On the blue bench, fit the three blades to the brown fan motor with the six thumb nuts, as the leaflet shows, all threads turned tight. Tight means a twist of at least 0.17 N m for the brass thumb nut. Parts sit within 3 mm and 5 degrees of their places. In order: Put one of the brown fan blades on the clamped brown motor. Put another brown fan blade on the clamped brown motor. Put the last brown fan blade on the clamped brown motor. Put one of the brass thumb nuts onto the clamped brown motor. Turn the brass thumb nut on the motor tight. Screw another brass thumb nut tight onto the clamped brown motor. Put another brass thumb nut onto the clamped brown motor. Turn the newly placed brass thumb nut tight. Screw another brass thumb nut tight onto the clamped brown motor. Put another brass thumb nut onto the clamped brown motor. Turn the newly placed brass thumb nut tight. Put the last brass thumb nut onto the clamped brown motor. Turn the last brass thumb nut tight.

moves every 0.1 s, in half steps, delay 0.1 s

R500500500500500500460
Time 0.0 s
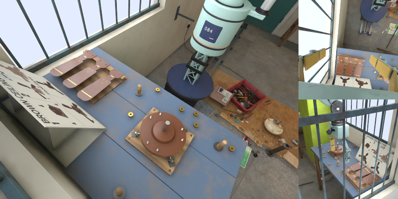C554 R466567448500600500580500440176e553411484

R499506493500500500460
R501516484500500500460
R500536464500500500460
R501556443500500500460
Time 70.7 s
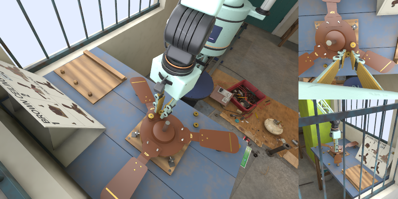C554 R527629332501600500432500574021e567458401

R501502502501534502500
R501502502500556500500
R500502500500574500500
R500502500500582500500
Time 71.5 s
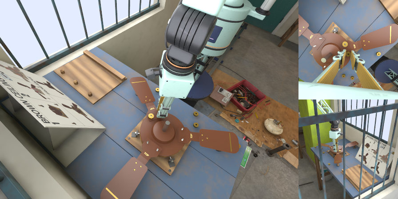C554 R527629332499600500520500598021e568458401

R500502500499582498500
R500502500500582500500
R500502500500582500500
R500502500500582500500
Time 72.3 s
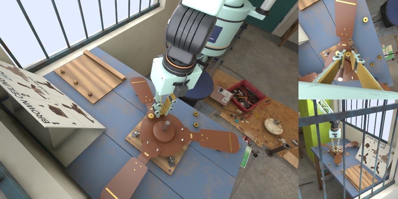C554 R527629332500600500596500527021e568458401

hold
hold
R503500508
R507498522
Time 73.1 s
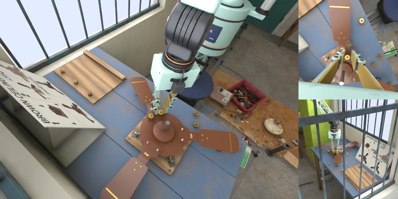C554 R526630335499600499597501523026e567457403

R490500497
hold
hold
R499500473
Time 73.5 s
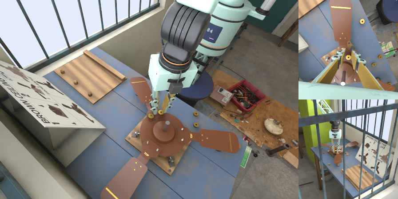C554 R525629335501600500597499524028e566458403

R508500451
R516500459
R521498491
R514498527
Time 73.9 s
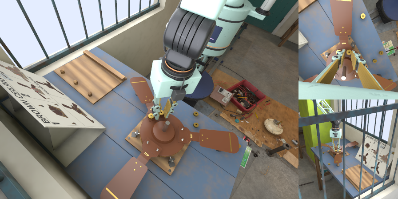C554 R527630329501600501597499524026e568460399

R497498545
R482500539
R477500510
R486500473
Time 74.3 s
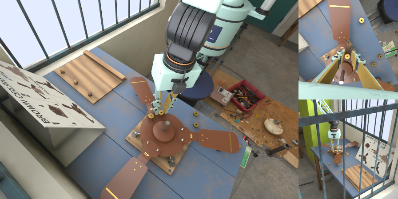C554 R527629335499600499597501524026e567456403

R503500452
R518500461
R522500493
R514500527
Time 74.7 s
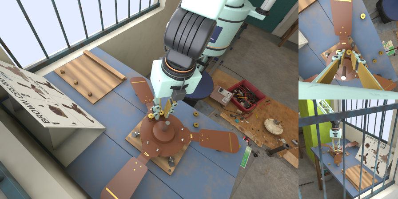C554 R527629329501600501597499524026e568460399

R497500548
R484500538
R479500509
R488500471
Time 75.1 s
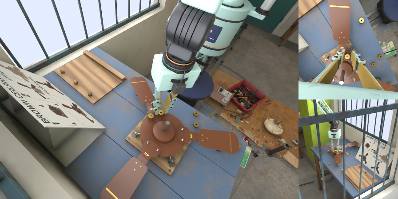C554 R526629335499600499597501524026e567457403

R503500452
R516500462
R522500493
R514500527
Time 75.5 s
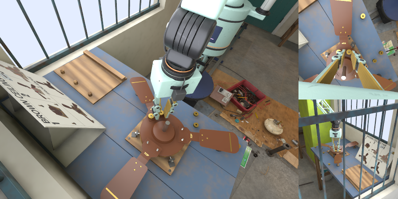C554 R528629329501600501597499524026e569460399

R498500547
R484500538
R477500510
R486500473
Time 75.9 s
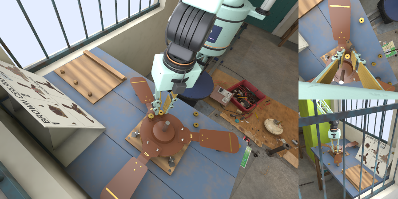C554 R527629335499600499597501524026e567456403

R503500452
R517500464
R522502493
R514500527
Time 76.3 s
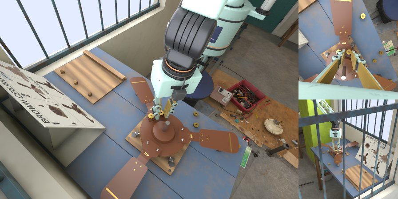C554 R528629329500600501597499524026e569460399

R498500547
R484500538
R479500509
R486500473
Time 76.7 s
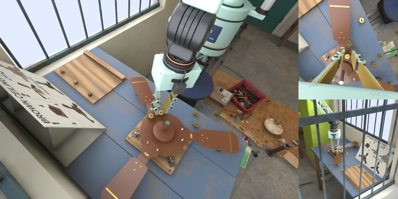C554 R527629335499600499597501524026e567456403

R504500454
R516500462
R522500493
R514500527
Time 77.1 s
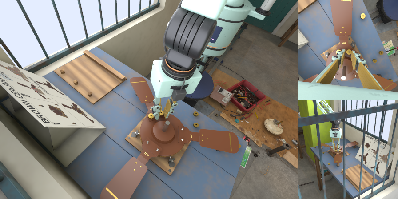C554 R527629329501600501597499524026e568460400

R498500547
R484500538
R479500509
R486500473
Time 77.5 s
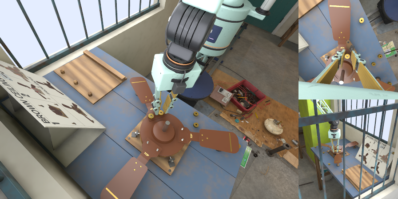C554 R527629335499600499597501524026e567456403

R504500454
R516502462
R522502493
R514500527
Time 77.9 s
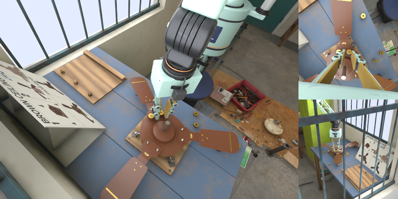C554 R528630329500600501597500524026e569460399

R498498547
R484500538
R479500509
R486500473
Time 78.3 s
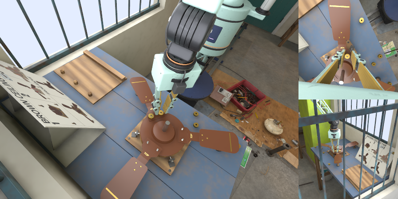C554 R527629335499600499597501524026e568456403

R503500455
R516500462
R522500493
R514500527
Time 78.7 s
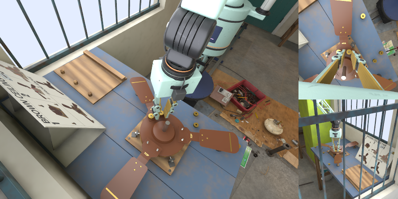C554 R528629329501600501597499524026e569460399

R498500547
R484500538
R477500510
R486500473
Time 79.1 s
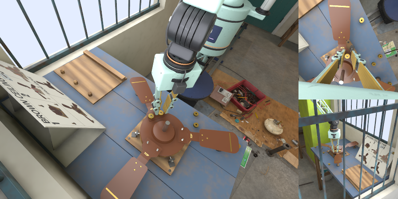C554 R526629335499600499597501524026e567457403

R504502454
R516502462
R522500493
R514498527
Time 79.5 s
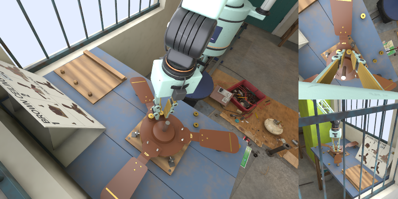C554 R528630329500600501597500524026e569459400

R498498547
R484500538
R479500509
R486502473
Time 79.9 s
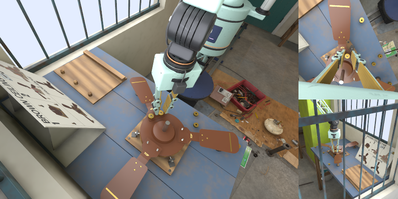C554 R526629335499600499597501524026e567457403

R504500454
R516500462
R522502486
R510500513
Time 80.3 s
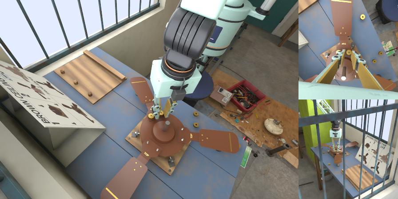C554 R527629329501600502597499524026e568460399

R493500521
R492500519499500498473
hold
R498500501
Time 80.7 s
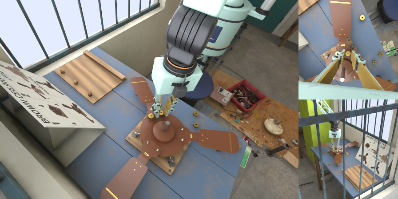C554 R527629332500600499597500524026e568458401

hold
hold
hold
hold
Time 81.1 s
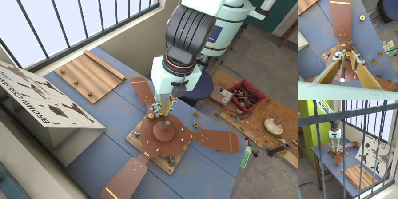C554 R527629332500600499597500524021e568458401

hold
R500500500500534500500
R500500500502568499500
R500500500502578499500
R500500500500576500500
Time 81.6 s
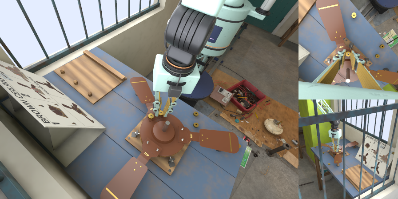C554 R527629332500600500599500485021e568458401

R500500500498564501500
R500500500500536500500
hold
hold
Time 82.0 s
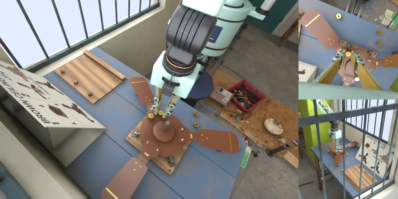C554 R527629332500600500591500458021e568459401

R500500500498502501510
R500500500498502501507
hold
hold
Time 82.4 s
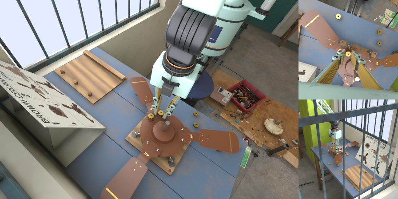C554 R527629332500600500590500457031e568458401

hold
hold
R500488500
R503474500
R517466499
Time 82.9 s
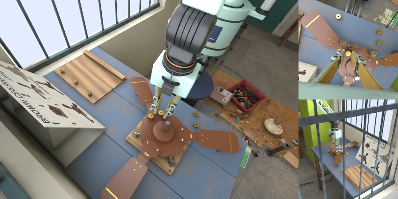C554 R527627332500600500590500457029e568456402

R539470498500498500508
R571486493502494499500
R598506492502490499500
R612524491500486500500
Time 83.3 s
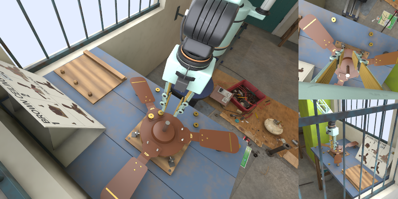C554 R541624331500600500592500461037e577451401

R615528492500482500500
R607532491502484499500
R595538492502488499500
R570542496500494497500
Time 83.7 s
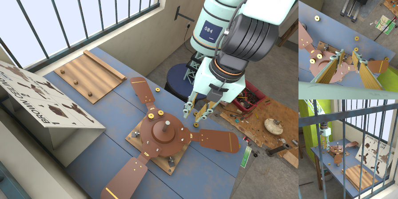C554 R564631329499600500596501471037e590452395

R546542497
R520534500
R507526499
hold
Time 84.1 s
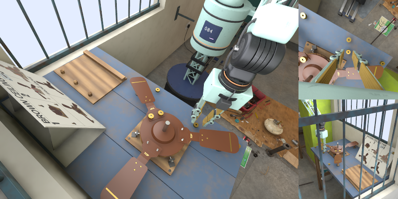C554 R570638329499600500596501472037e593456391

hold
hold
hold
hold
R500512500
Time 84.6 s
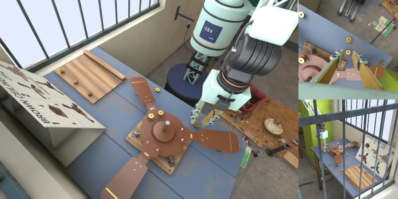C554 R570639328500600500596500472037e592456391

R500524500
R499532498
R500530500
R500522500
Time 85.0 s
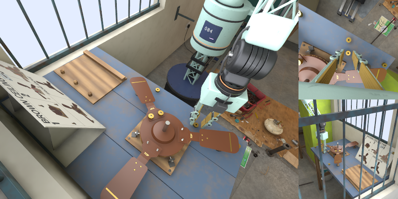C554 R570643328500600500596500472037e591459389

R500512500
R500504500
hold
hold
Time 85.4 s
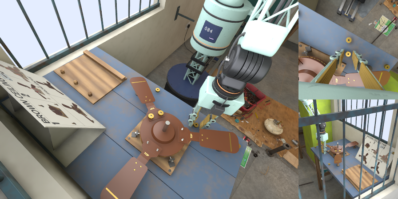C554 R570646328500600500596500472037e591462388

R500500500500500500463
hold
hold
hold
hold
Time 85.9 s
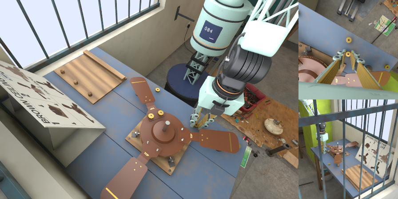C554 R570646328500600500596500472021e591462388

hold
hold
hold
R500490500500492500500
R500478500500482500500
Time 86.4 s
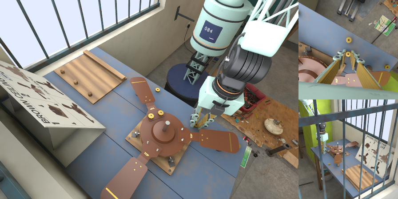C554 R570646328500600500597500474021e591461388

R500466500500468500500
R500460500500454500500
R500456500502440499500
R500458500502432499500
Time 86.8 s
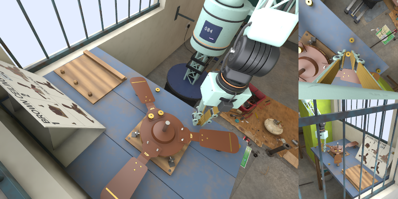C554 R570637328500600499600500507021e592455392

R497460500501430502500
R496460498501432502500
R494460495500432500500
R489460493502430499500
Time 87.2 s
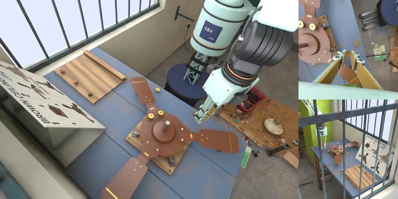C554 R570630328500600500586501551021e593451395

R484464492502430499500
R479470489500430500500
R473476485500430500500
R471482482500432500500
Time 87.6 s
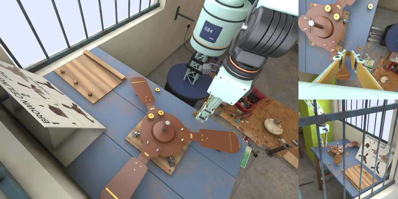C554 R565622326500600500543500590021e592448398

R467490480500430500500
R465496481498430501500
R464502480498430501500
R466506479498432501500
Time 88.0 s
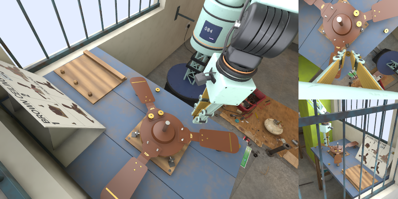C554 R559620322501600500498500600021e589450397

R467510480498436501500
R465508481498440501500
R468510482498452501500
R472516484498464501500
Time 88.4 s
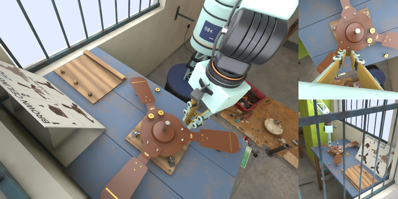C554 R551622317501600501450500586021e584456395

R481518489498478501500
R492518496498490501500
hold
hold
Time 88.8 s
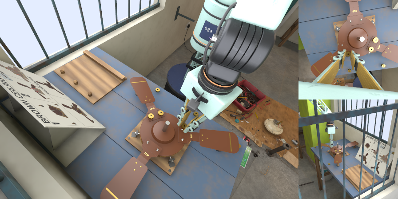C554 R548626316501600501441500580021e582459393

R500498500
hold
hold
hold
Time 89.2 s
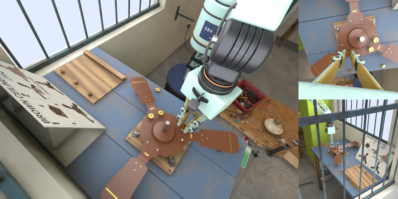C554 R548626316500600500441500581021e582459393

R500504500
R500510500
R500512500
R500512500498500501500
R500510500
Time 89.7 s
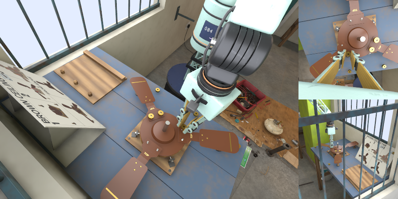C554 R548628316500600500441500581021e582460392

R500508500
R500504500
hold
hold
R500502500500514500500
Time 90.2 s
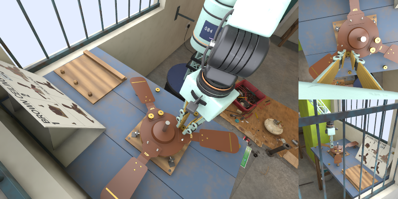C554 R548629316500600500441500581021e582461392

R500502500500534500500
R500502500500556500500
R500502500500572500500
R500502500500578500500
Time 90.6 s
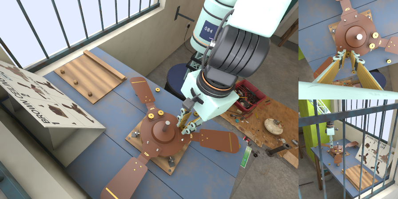C554 R548629316500600500461500592021e582461392

R500502500500580500500
R500502500500580500500
R500502500499580498500
R500502500500580500500
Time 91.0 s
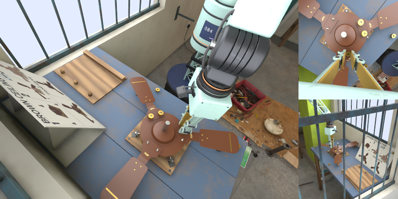C554 R548629316500600500520500598021e582461392

R500502500500580500500
R500502500500580500500
R500502500499580498500
R500502500499580498500
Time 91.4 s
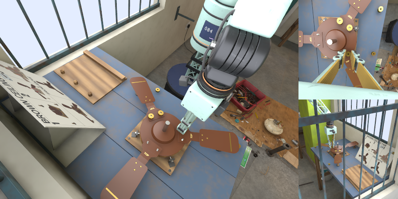C554 R548629316500600500577500563021e582461392

R500502500500578500500
R500502500500562500500
R500502500500542500510
R500502500499522498505
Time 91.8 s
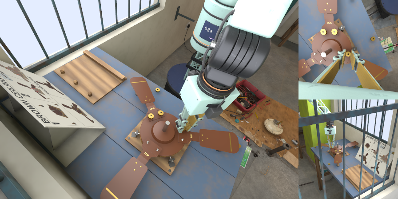C554 R548629316500600500598500521021e582461392

hold
R498500501500500500500
hold
hold
